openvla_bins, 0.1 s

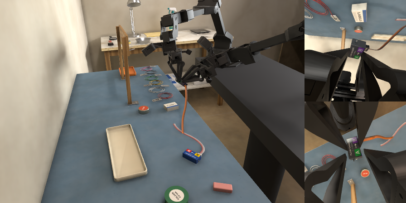R 96 -92 822, 18 93 31, 4 31 -95, 37. L 121 -85 825, -90 43 9, 5 32 -95, 24. Camera 418, -4 -89 -45

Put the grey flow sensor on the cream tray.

128 126 128 129 128 127 143 128 128 128 128 128 128 55
